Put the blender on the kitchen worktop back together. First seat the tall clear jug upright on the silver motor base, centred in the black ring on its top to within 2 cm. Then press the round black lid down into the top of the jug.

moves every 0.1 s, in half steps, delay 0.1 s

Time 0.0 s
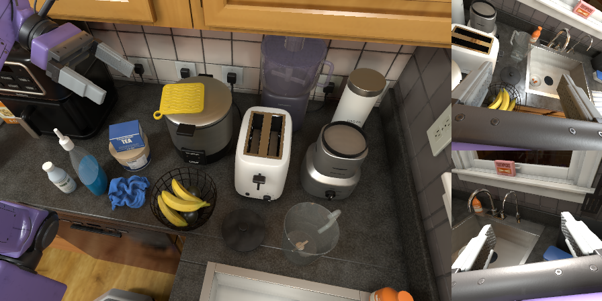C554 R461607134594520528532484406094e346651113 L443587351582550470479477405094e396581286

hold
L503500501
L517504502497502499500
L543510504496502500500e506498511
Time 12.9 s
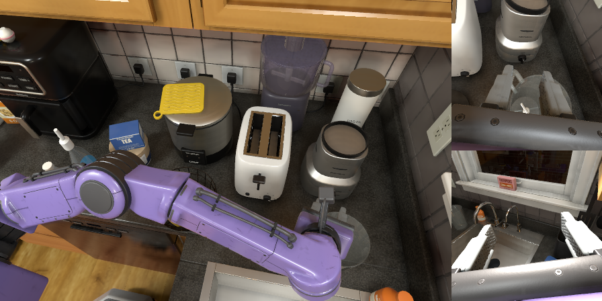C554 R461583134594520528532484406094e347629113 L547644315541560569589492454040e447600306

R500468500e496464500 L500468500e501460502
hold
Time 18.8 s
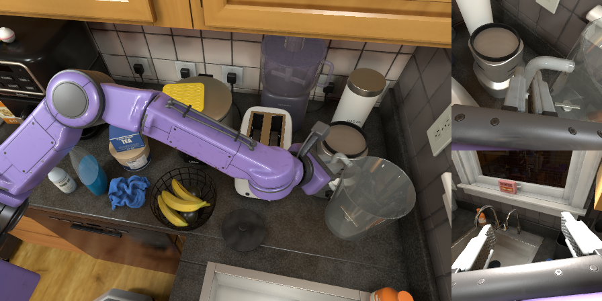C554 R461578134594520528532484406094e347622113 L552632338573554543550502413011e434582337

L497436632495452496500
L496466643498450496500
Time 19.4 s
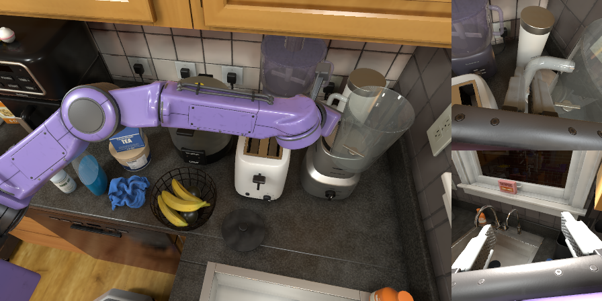C554 R461578134594520528532484406094e347622113 L551623371551554567579502439011e438586334

L496500575500476496500
L497498545500484496500
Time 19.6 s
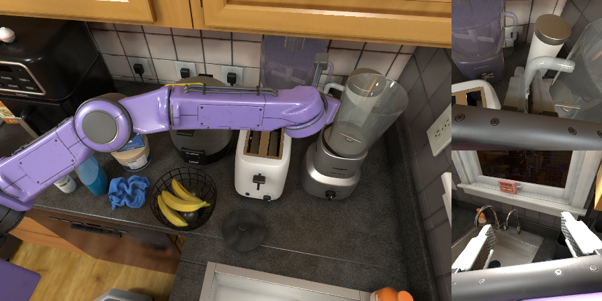C554 R461578134594520528532484406094e347622113 L551623379544554571584502446011e441591332

L498496522
hold
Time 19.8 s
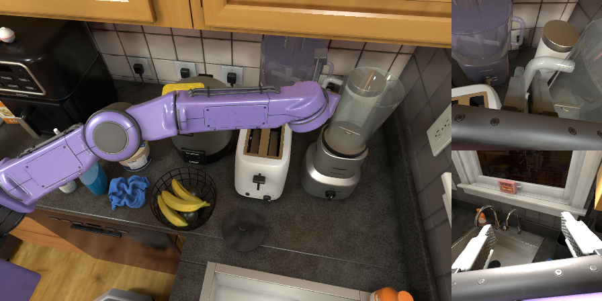C554 R461578134594520528532484406094e347622113 L551624383541554573587502450011e444596330

hold
L499496498499500494500
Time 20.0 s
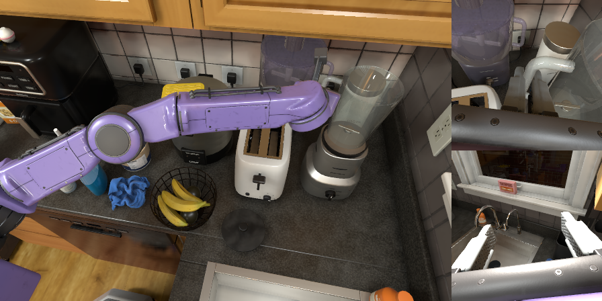C554 R461578134594520528532484406094e347622113 L551624383541554574587502451011e445597330

L499496498
hold
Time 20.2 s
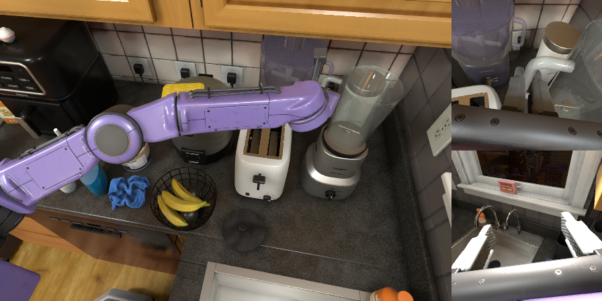C554 R461578134594520528532484406094e347622113 L551624383541553574587501451011e445597330

hold
hold
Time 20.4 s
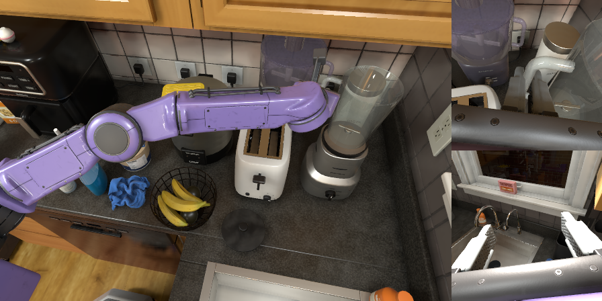C554 R461578134594520528532484406094e347622113 L551624383542553574587501451011e444596330

L499508498497500495500
L497522499
L497534499
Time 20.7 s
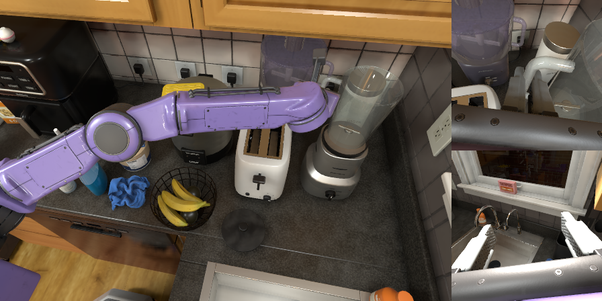C554 R461578134594520528532484406094e347622113 L551625383542553574587500451011e444596331

L497534499
L498528496
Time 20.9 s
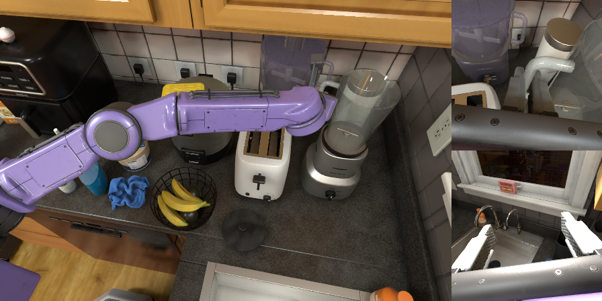C554 R461578134594520528532484406094e347622113 L550628383542553573587499451011e444596332

L498520496497500495500
L498510496
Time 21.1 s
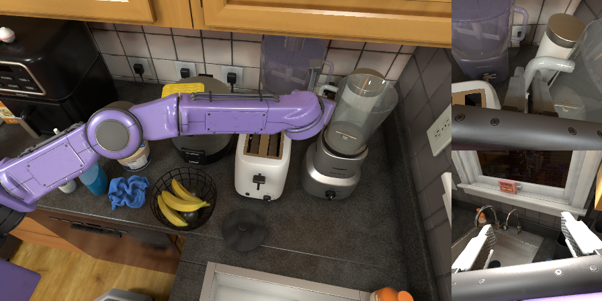C554 R462578134594520528532484406094e347622113 L550631383542553573587500451011e444597332

hold
L499502498
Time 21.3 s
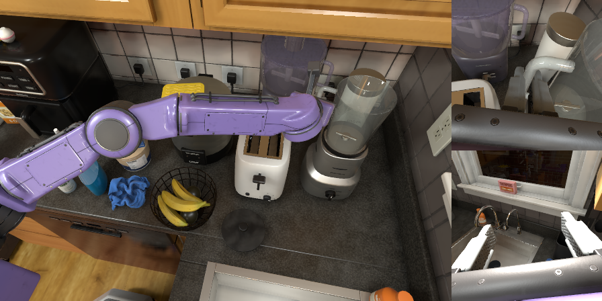C554 R461578134594520528532484406094e347622113 L550631383543553573587498451011e443597333

hold
hold
L500504500501500502521
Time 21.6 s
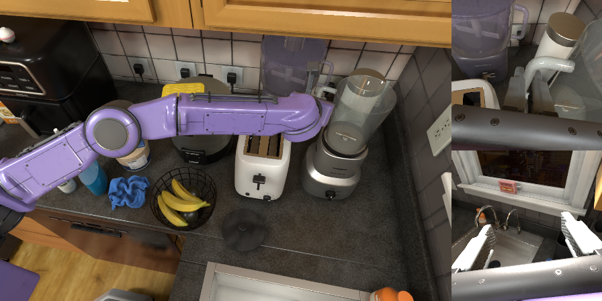C554 R461578134594520528532484406094e347622113 L550631383543553573587498451011e443597333

hold
hold
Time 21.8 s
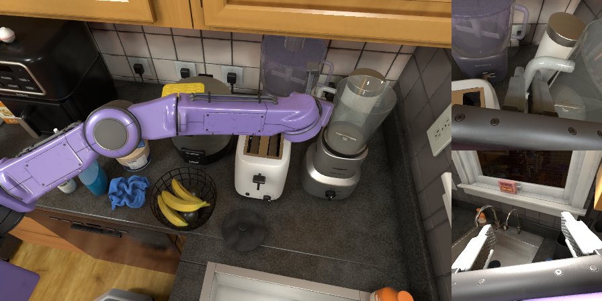C554 R461578134594520528532484406094e347622113 L550631383543553573587498451014e443597333

hold
L500500500
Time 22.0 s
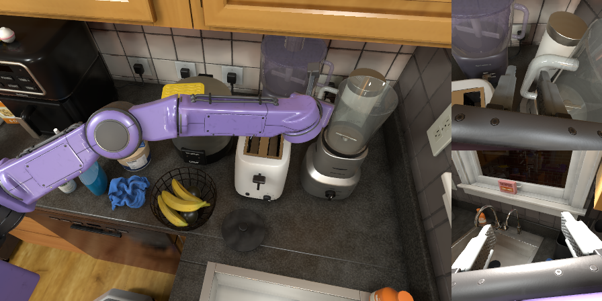C554 R461578134594520528532484406094e346622113 L550632383542553574587499451032e444597333

hold
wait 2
L492498486
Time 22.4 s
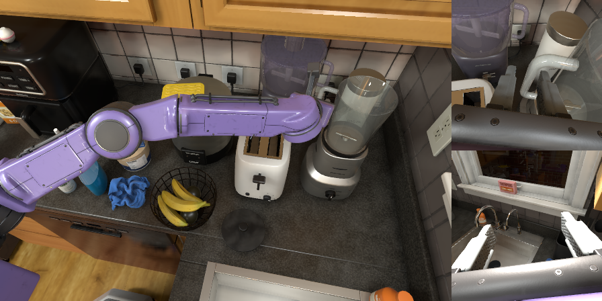C554 R461578134594520528532484406094e346622113 L550632383542553573587499451032e444597333

L483494468
L466490441e470434503
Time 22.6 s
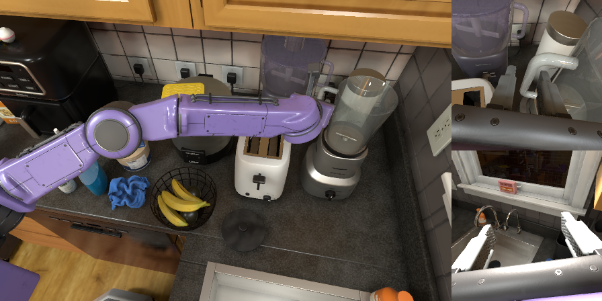C554 R461578134594520528532484406094e347622113 L550632382542553573587499451032e443597333

L452486421
L436488400
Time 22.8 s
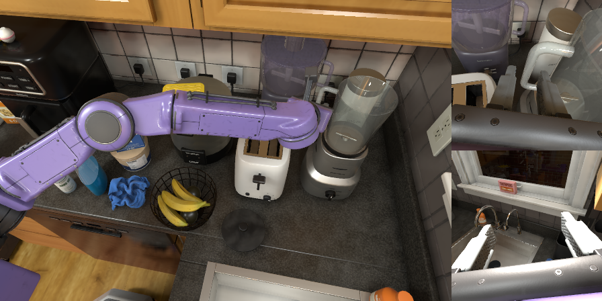C554 R461578134594520528532484406094e347622113 L547631377543553573587498450032e441592334

L427492392502502499500
L420502387505506497500
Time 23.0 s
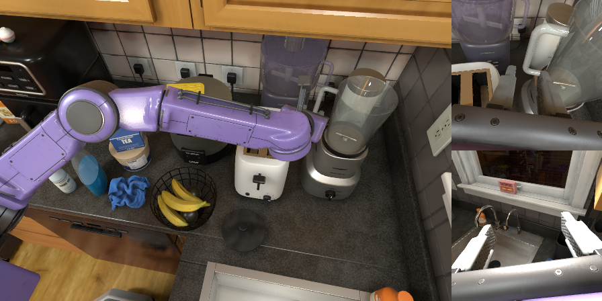C554 R461578134594520528532484406094e347622113 L542630369543553573587498450032e438585333

L416510389509508495500
L413516391511510494500
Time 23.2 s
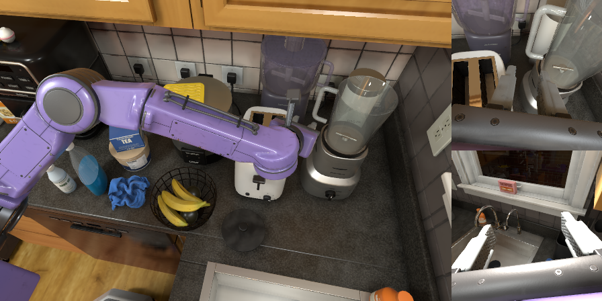C554 R461578134594520528532484406094e347622113 L536630360545551573586498449032e433579333

L413518391511510494500
L413526391511512494500
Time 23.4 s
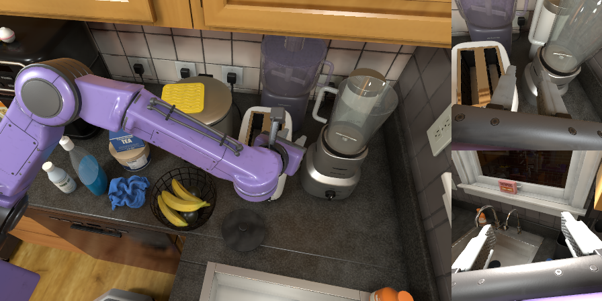C554 R461578134594520528532484406094e347622113 L529631351548548573584498446032e429573332

L415536394511512494500
L418554401511512494500
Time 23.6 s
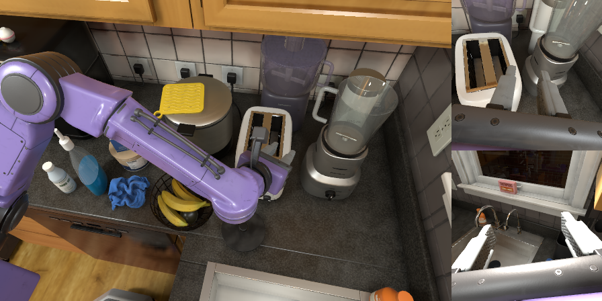C554 R461578134594520528532484406094e347622113 L522633342551545573582498443032e426569330

L423570410511510494500
L431592424511510494500
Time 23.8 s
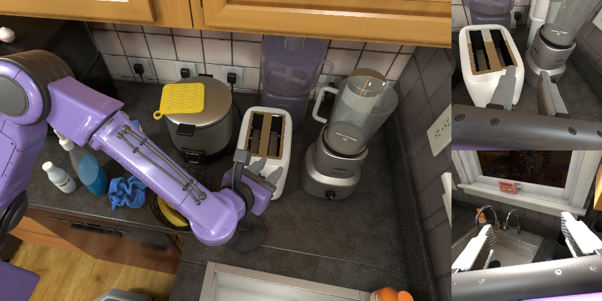C554 R461578134594520528532484406094e347622113 L515637334555541573580498440032e424567327

L441608439511510494500e543520440
L453622455509508495500e557538441
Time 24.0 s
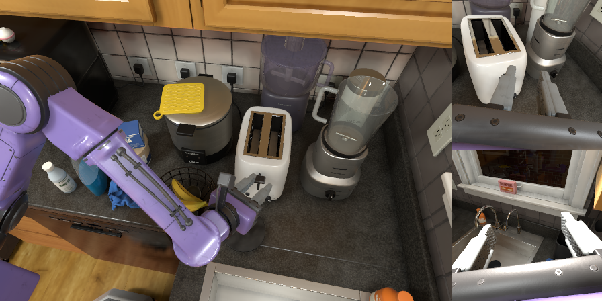C554 R461578134594520528532484406094e347622113 L510645328558538572579499438032e426566323

L460630469507508496500e565554444
L470636482505506497500e569570451
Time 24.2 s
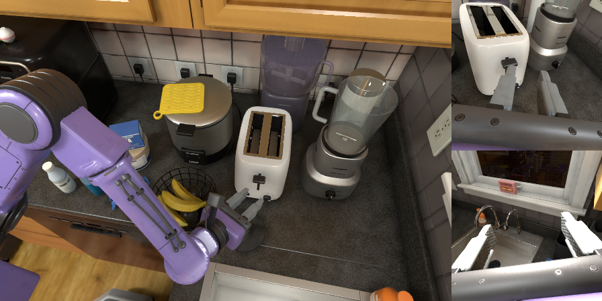C554 R461578134594520528532484406094e347622113 L506655325560535572577499436032e430569318

L475638491504506498500e569582455
L479628495504504498500
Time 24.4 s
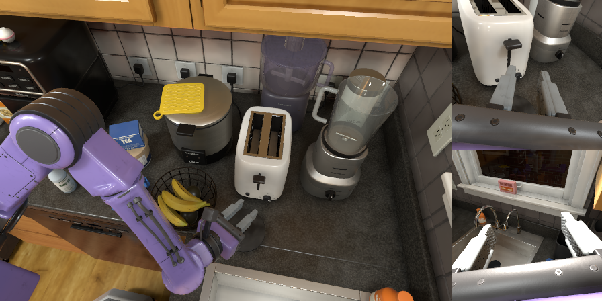C554 R461578134594520528532484406094e347622113 L503666323561533572576500435032e436574314

L483614498504504498500
L487592498
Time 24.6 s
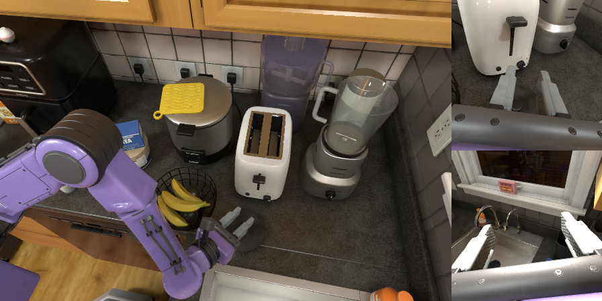C554 R461578134594520528532484406094e347622113 L502676323562532571575500434032e441581311

L490570499502504499500
L493542499
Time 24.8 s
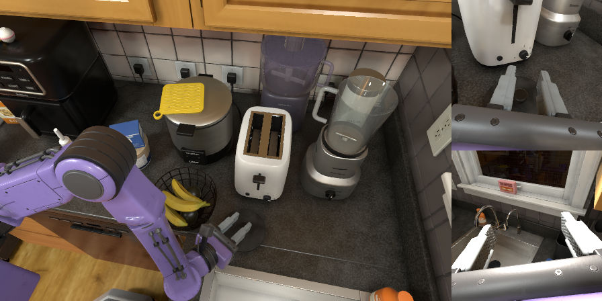C554 R461578134594520528532484406094e347622113 L501684323563531571575500433032e445587308

hold
L497506499
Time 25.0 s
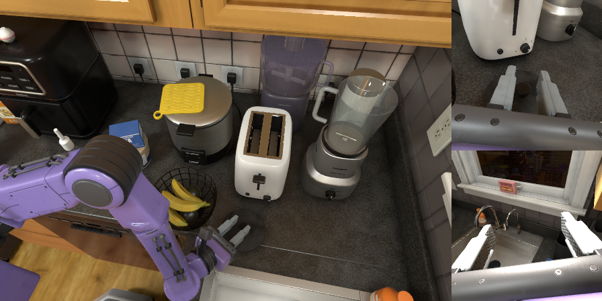C554 R461578134594520528532484406094e347622113 L500687323564531570574500433032e447591307

hold
hold
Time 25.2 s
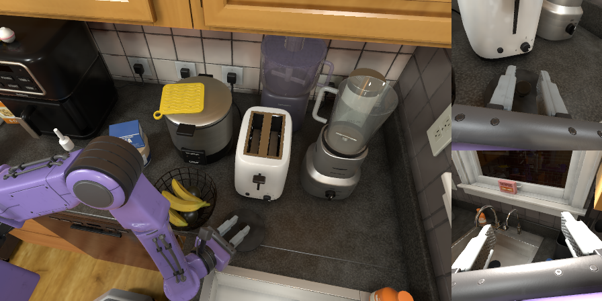C554 R461578134594520528532484406094e347622113 L500688322564531570574500433032e447592307

L500500500
L502508504500500500523
L507520508
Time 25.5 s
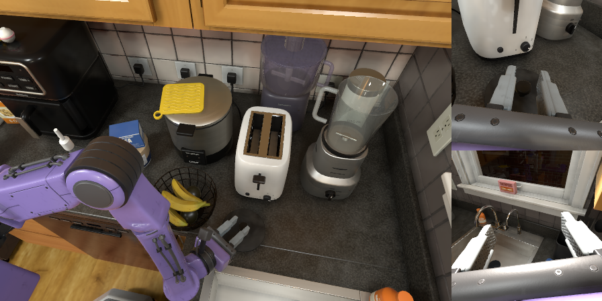C554 R461578134594520528532484406094e347622113 L500688322564531570574500433032e447592307

L508534511
L512544514
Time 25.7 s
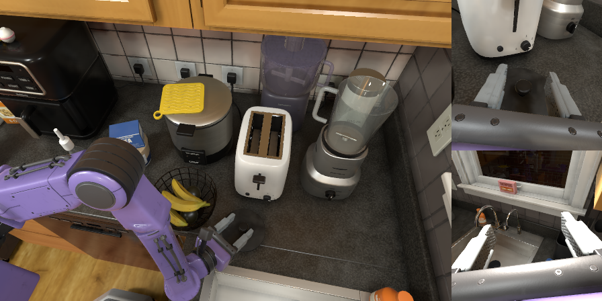C554 R461578134594520528532484406094e347622113 L501689323564531570574500433055e447593307

L512546514
L510540510
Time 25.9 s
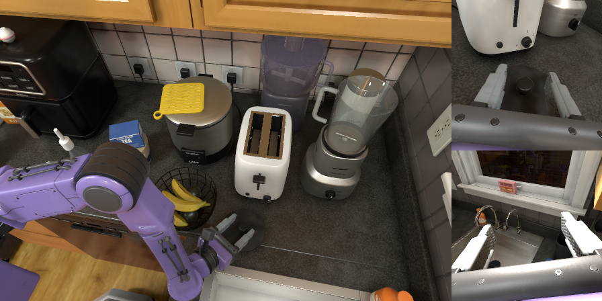C554 R461578134594520528532484406094e347622113 L502693324564531570574500433055e449596307

L507528508
hold
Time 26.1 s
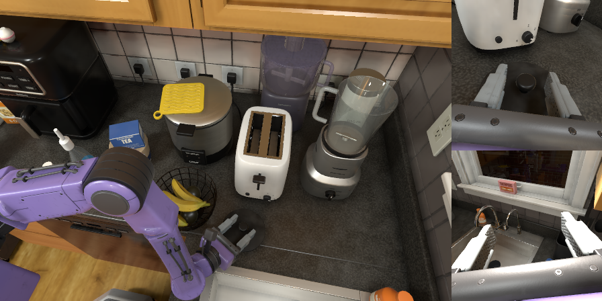C554 R461578134594520528532484406094e347622113 L503696325564531570574500433055e450599307

hold
hold
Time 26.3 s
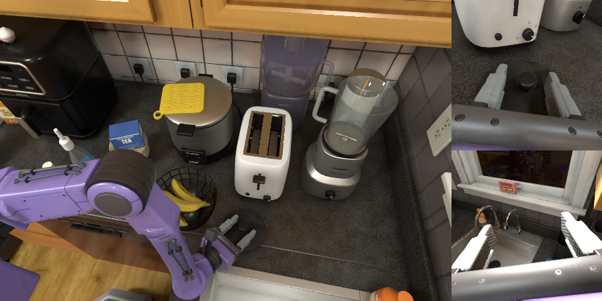C554 R461578134594520528532484406094e347622113 L503697325564531570574500433055e450601307

L500500500
hold
L500500500500500500460
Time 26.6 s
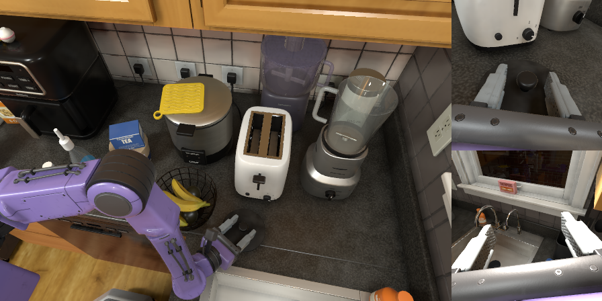C554 R461578134594520528532484406094e347622113 L503697325564531570574500433055e450601307

L500500500500500500460
L500500500500500500463
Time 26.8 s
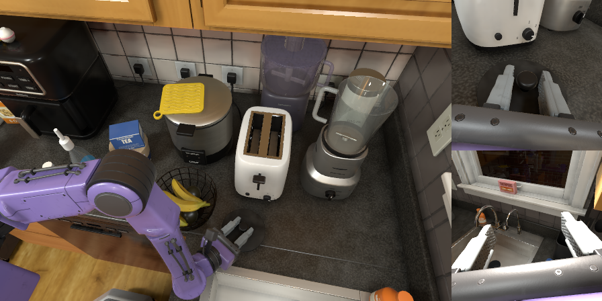C554 R461578134594520528532484406094e347622113 L503698325564531570574500433027e450601307

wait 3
L504482498
L506462494500502500500
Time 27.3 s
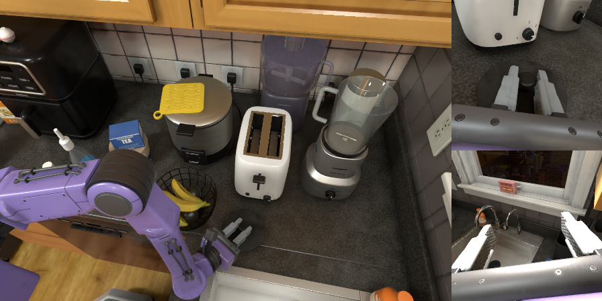C554 R461578134594520528532484406094e347622113 L503698325564531570574500433026e450601307

L510428490500506500500e478438505
L512404484500508500500e468416508
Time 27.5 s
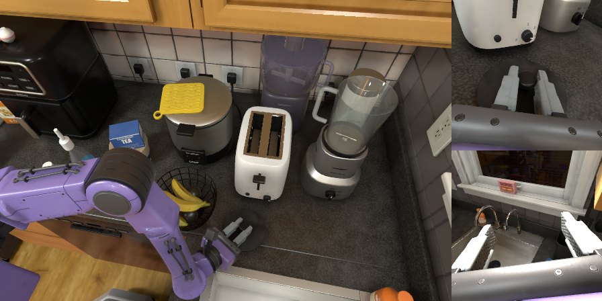C554 R461578134594520528532484406094e347622113 L503695325564531570574500432026e450599307

L514380481500510500500e455400513
L517364477500512500500e444394522
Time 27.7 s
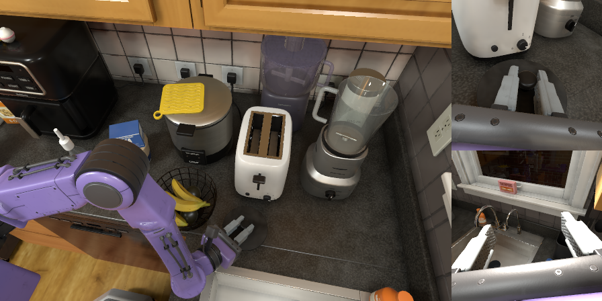C554 R461578134594520528532484406094e347622113 L504689324566531569572500431026e448593308

L519358476500512500500e435396527
L520354478502512499500e427402529
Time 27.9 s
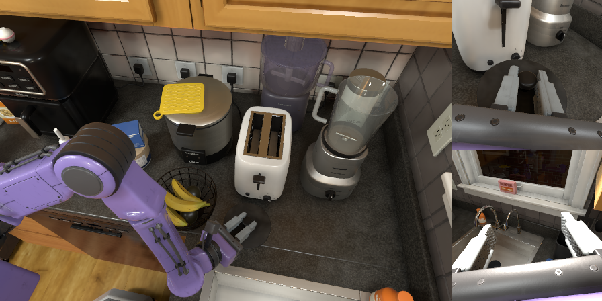C554 R461578134594520528532484406094e347622113 L505678322568531566570500429026e443584310

L520354478502512499500e423410531
L520354478502512499500e418418534
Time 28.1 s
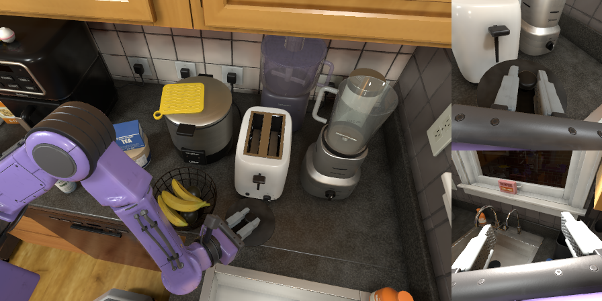C554 R461578134594520528532484406094e347622113 L507667320570532564567500426026e438576312

L519354476499512498500e416428534
L520356478499512498500e416438534
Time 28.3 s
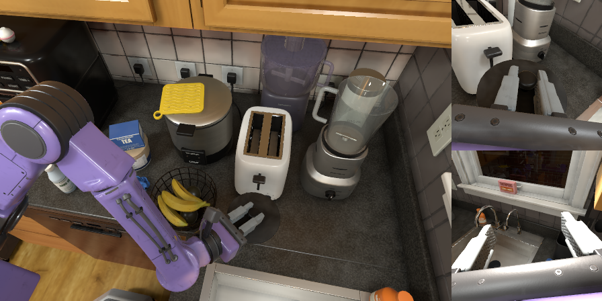C554 R461578134594520528532484406094e347622113 L509655318572531562565501424026e431569315

L523354480500514500500e419448535
L526356486500514500500
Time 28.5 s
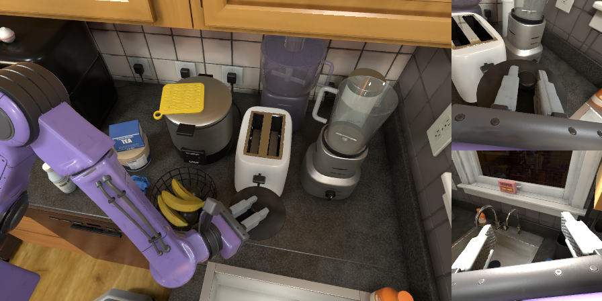C554 R461578134594520528532484406094e347622113 L510643316574531559562500422026e424564318

L534356495500514500500
L542360506500516500500
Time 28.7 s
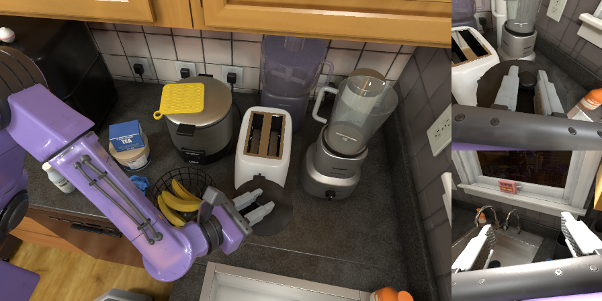C554 R461578134594520528532484406094e347622113 L512631315577531556559500419026e418560321

L555368525501518497500
L567380543501520497500
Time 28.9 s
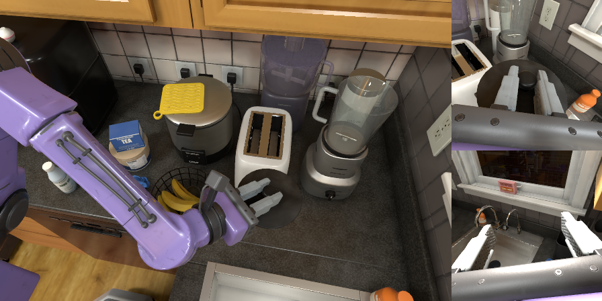C554 R461578134594520528532484406094e347622113 L515620315579532553556500417026e413558325

L578400562501520497500
L586418578500518500500
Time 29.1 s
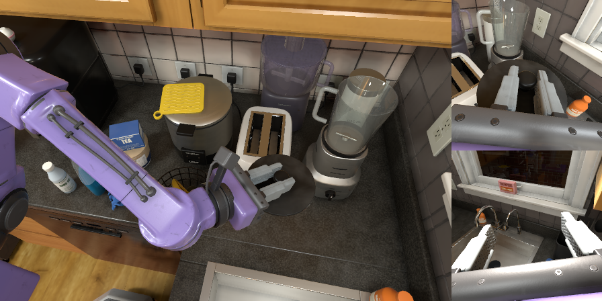C554 R461578134594520528532484406094e347622113 L520610317582531549551500414026e409558329

L590442594500518500500e514534554
L593462604500518500500
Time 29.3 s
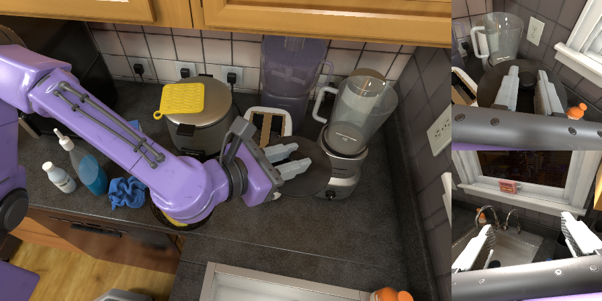C554 R461578134594520528532484406094e347622113 L527602323584531544546500411026e409560334

L595480610502516499500
L591494612502516499500
